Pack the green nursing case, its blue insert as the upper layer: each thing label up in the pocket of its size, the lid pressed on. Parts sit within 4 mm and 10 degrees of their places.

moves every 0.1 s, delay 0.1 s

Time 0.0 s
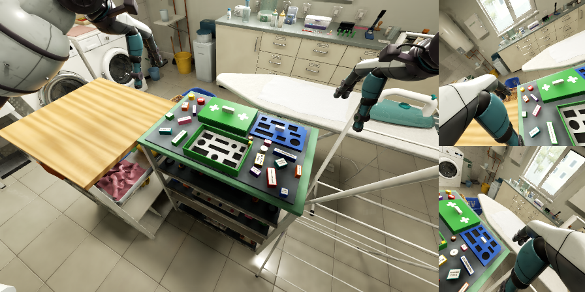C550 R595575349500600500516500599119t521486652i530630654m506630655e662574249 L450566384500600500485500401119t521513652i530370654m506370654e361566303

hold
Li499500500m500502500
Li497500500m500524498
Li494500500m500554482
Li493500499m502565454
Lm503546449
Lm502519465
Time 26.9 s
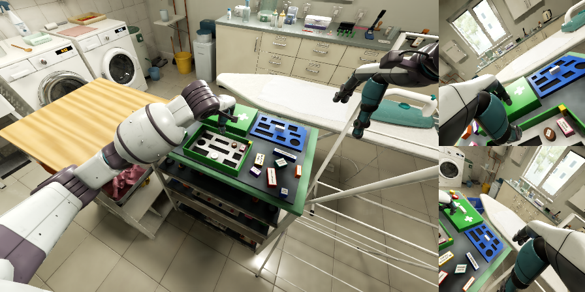C550 R592575344500600500516500599119t521486652i530630654m506630655e663573247 L511620386507599514460516410036t521481653i522404655m509446593e399612308

L463499558497500501500
L463499559497500502500
L464500559497500502500
L464500559497500502500
L463500558497500502500
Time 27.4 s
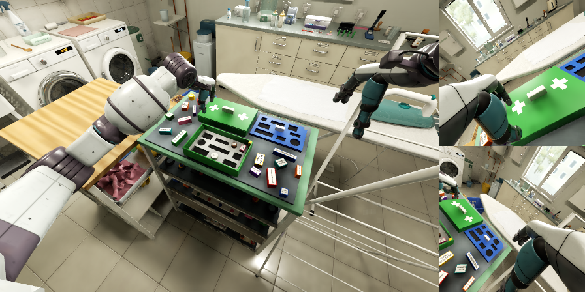C550 R592575343500600500516500599119t521486652i530630654m506630655e663573247 L491620418504600507459508409036t521481653i522404655m509446593e398601316

L464501557497500502500
L466503555498500502500
L471509547499499502500e517481518
L478514537499499501500e516486515
L485515525500500501500
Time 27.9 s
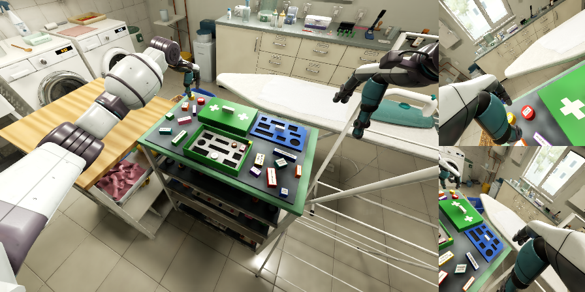C550 R592576343500600500516500599119t521486652i530630654m506630655e663573247 L473622448501600500458501409036t521481653i522404655m509446593e407590327

L491513515
L496506506501500501500
L499502501
hold
hold
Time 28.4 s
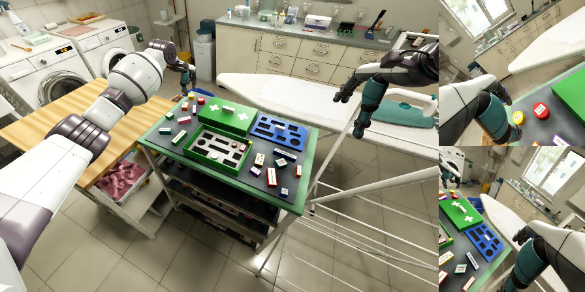C550 R592575343500600500516500599119t521486652i530630654m506630655e663573247 L468626456500600500458500409036t521481653i522404655m509446593e411587330

hold
hold
L501510501t500494500i500503500
L501519501t500493500i500505500
L502520500500501500500t500493500
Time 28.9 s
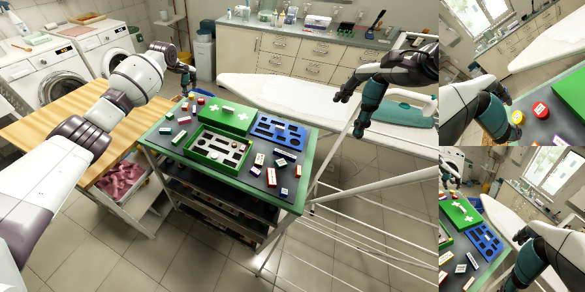C550 R592575343500600500516500599119t521486652i530630654m506630655e663573247 L468631456500600500458499409030t521476653i522406655m509446593e412589330

L501513501t500496500i500505500
L500507500t500496500i501505500
L500504499t500496500i501505500
L500501500t500496500i501504500
Lt500496500i500504500
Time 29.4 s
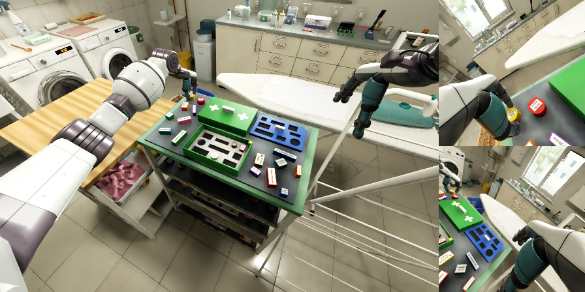C550 R592575343500600500516500599119t521486652i530630654m506630655e663573247 L469634456500600500458500409021t522470653i523413655m509446593e412590329

Lt500496500i500504500
L500499500t500495500i500504500
L500492500t500499500i499500500
L500482499t500496499i500504499m500500499
L502470493499500501500t500492498i501508498m500501496
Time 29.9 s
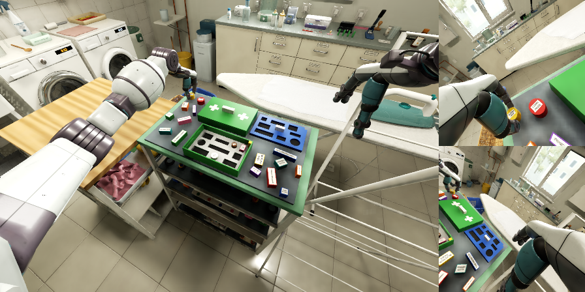C550 R592575343500600500516500599119t521486652i530630654m506630655e663573247 L469632456500600500458500409016t522467654i523415655m509446593e412590329

L504463485t501490497i502510497
L507461473498501501500m500500496
L509466461496501501500t501490498i501510498m500500496e478494493
L513477449495501502500m500500496
L515488440494501503500m500500496
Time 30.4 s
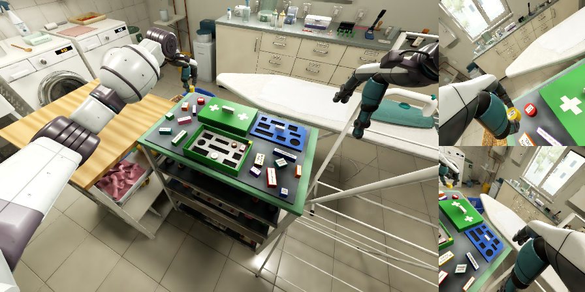C550 R592575344499600500516500599119t521486652i530630654m506630655e663573247 L472614442498600497457496410014t521466653i523417654m509446586e404587327

L517498435492501503500m500500496
L517499434492501502500
L517501434492502502500m500500497e483507487
L517502434492502503500e486506488
L517508435492501503500m500499498e490509488
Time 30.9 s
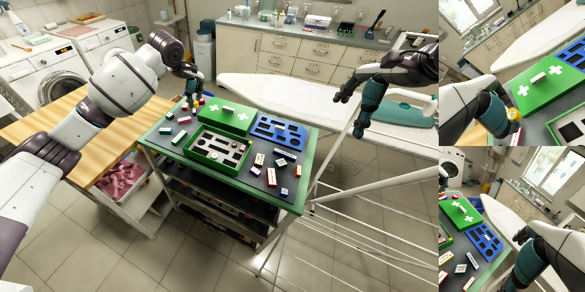C550 R592575343499600500516500599119t521486652i530630654m506630655e663573247 L480612406492599487456485412014t521466653i523417654m509446581e392592319

L516516438493501502500e492512487
L514525447494501502500
L511529457494501502500
L508526471
L505519483497500501500
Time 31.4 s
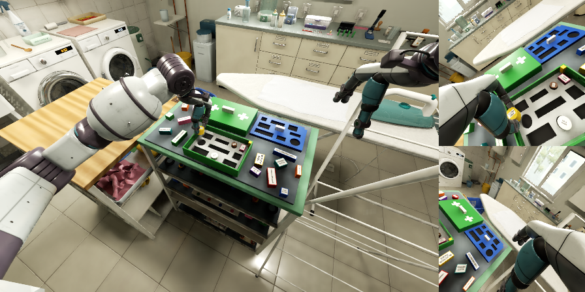C550 R592575343499600500516500599119t521486652i530630654m506630655e663573247 L487624376488597478455475414014t521466653i523417654m509445580e387600310

L502510492
hold
hold
hold
L500505499t501492498i501508498m500499499
L500510499t501493499i501507499
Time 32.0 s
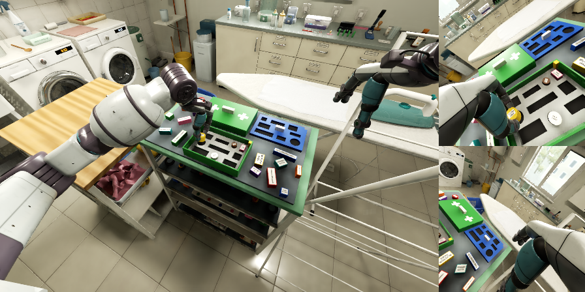C550 R592575343500600500516500599119t521486652i530630654m506630655e663573247 L487627374487596477455473415014t521466653i523417654m509445579e388601309

L500510500t501494499i501506499
L500505501
L501502501t501495499i501506499m500500501
L501502501i501505499
L500501500503501498500m500501502
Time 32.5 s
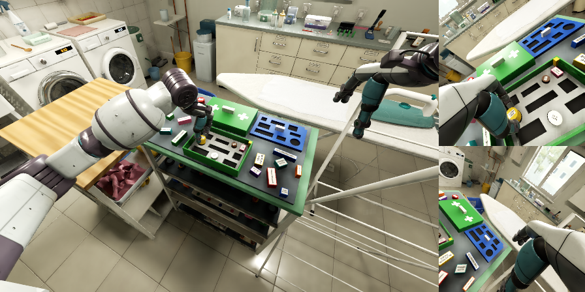C550 R592575343500600500516500599119t521486652i530630654m506630655e663573247 L488630374487596476455473415015t522466653i523417655m509444579e388602308

L499501498506501496500i500505499m500501502
L498501496508500496500
L498501496508499496500t501495499i500504499m500500501
L498502497508500496500m500500501
L498503497508500496500
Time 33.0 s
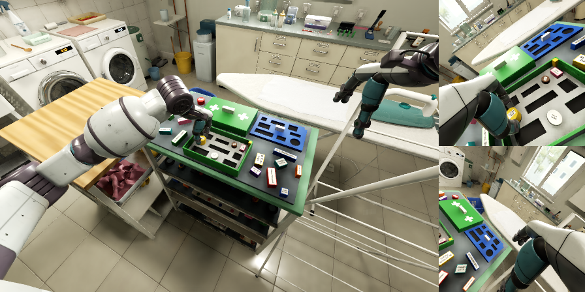C550 R592575343499600500516500599119t521486652i530630654m506630655e663573247 L487631373493599487454485412015t522467653i523417655m509445581e383604303

L498502496508500496500m500500501
L498501496507500496500
L499501497504500497500
hold
hold
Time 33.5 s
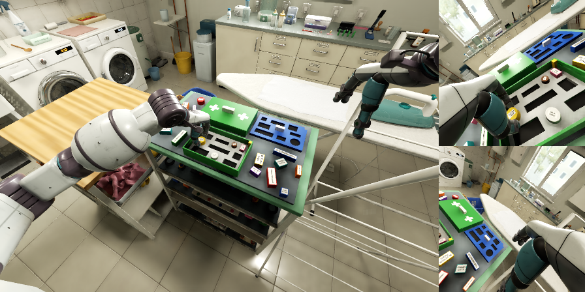C550 R592575343499600500516500599119t521486652i530630654m506630655e663573247 L487632372500600499453499412015t522467653i523417655m509445582e377606295

hold
L500501500t500498500i500502500
L500501500t499500500i500501500
Lt500501500i500499500
hold
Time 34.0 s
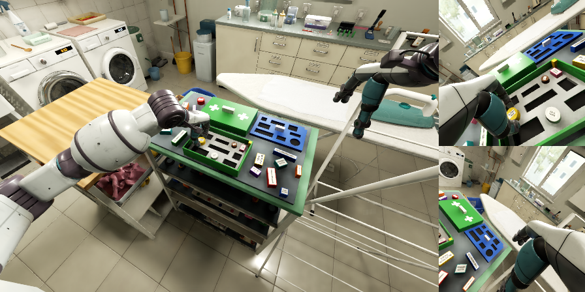C550 R592575343500600500516500599119t521486652i530630654m506630655e663573247 L487632372500600499453499411016t521468654i523416655m509445582e376606295

Lt501501500i500499500
L500499500i500498500
L500497500t500505500i499494500
L500494501t500509500i499491500m500501505
L499490501i499494500m500500507
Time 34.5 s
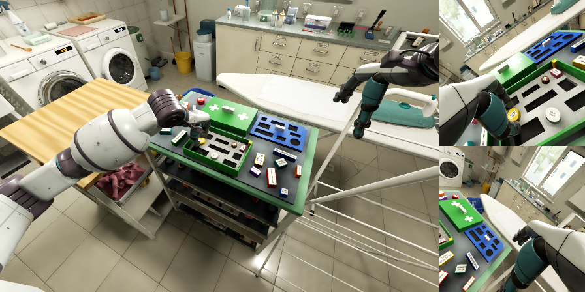C550 R592575343500600500516500599119t521486652i530630654m506630655e663573247 L487631372500600499453499411022t522471654i522411655m509445583e376606295

L497486502t500504500m500500507
L491483509500501500500m500500505
L484482518e492484505
L473487528500501500500m499500502
L464495536500502500500
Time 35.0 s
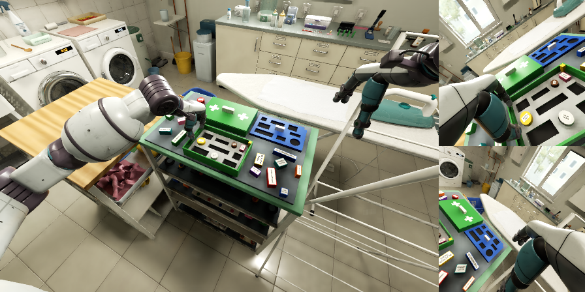C550 R592575344499600500516500599119t521486652i530630654m506630655e663573247 L482623378500600500452499412030t522477654i522407655m509446592e375601298

L457500543500503500500m500500501
L453500548
L451500550501502500500
L453501547501503500500
L460504540
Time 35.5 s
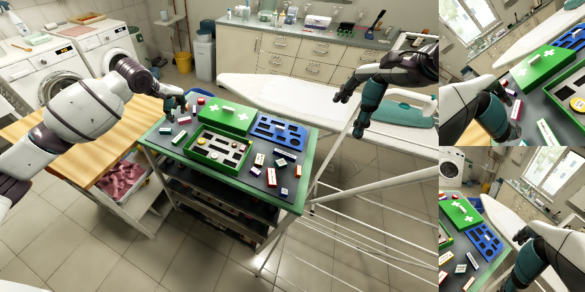C550 R592576343500600500516500599119t521486652i530630654m506630655e663573247 L457623403499600499448499415030t522477654i522407655m509446593e369594298

L468508532501501500500
L479509522501501500500
L488508513
L495505505
hold
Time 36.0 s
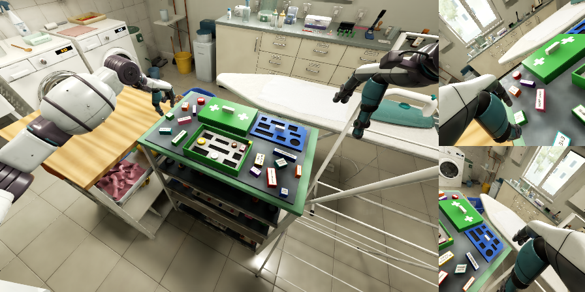C550 R592576343500600500516500599119t521486652i530630654m506630655e663573247 L445627416500600499446499416030t522477654i522407655m509446593e371592300

hold
hold
L500510500500501500500t499497500i500502500
L500519501t500494500i501506500
L501520501
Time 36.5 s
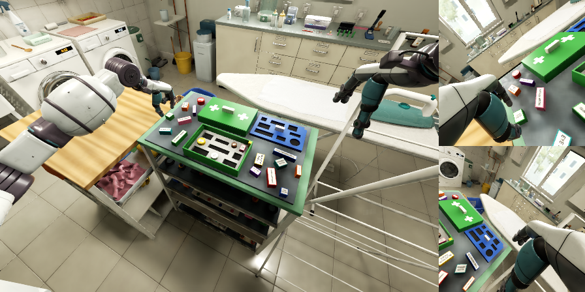C550 R592576344500600500516500599119t521486652i530630654m506630655e663573247 L444630416500600500446500416028t521475654i522408655m509446593e370593300

L500513501t500495500i501506500
L500507500500501500500t500495500i501505500
L500503499t499495500i500505500
Lt500495500i500505500
Lt500495500i500505500
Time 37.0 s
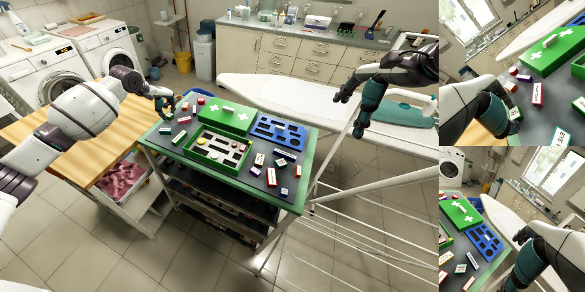C550 R592575343500600500516500599119t521486652i530630654m506630655e663573247 L445635417500600500445500417015t521467654i523417655m509446593e371595299

Lt500498500i500502500
L500499500t500496499i500504499m500500499
L500493500t500492498i501508498m500500497e497494501
L502484499t501489497i502511497m500501496
L507474494500499499500m500500496
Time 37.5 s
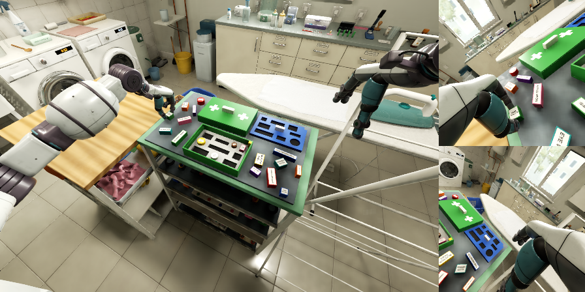C550 R592576343500600500516500599119t521486652i530630654m506630655e663573247 L445633416500600500445500417012t521465653i523419655m509446591e371594299

L515471488t501489497i502512497m500500496
L525476480501498498500m500500496
L534485472501498497500m500500496
L542494465501498496500
L547497461501497495500m500500496
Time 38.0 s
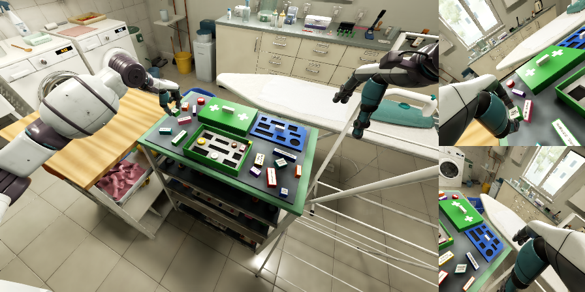C550 R592576344499600500516500599119t521486652i530630654m506630655e663573247 L457621406504600501448503415011t521465653i523420655m509446584e369592299

L550500459501497495500
L550500459501497496500m500500497
L551501458501497496500m500499498
L550501458501497495500e515519500
L550501459501497495500
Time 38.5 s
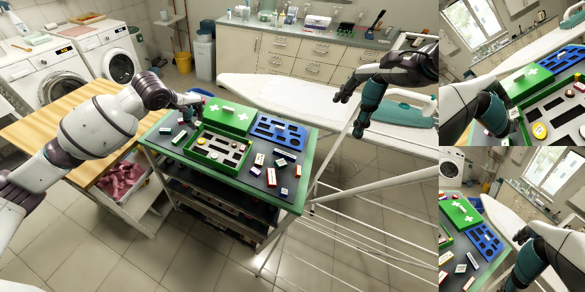C550 R592576343500600500516500599119t521486652i530630654m506630655e663573247 L485621383512599505454510412012t521465653i523420655m509445580e374602296

L550501459501497495500
L550501460501497495500
L547502462501498496500
L540508467500498497500
L532513473500498497500
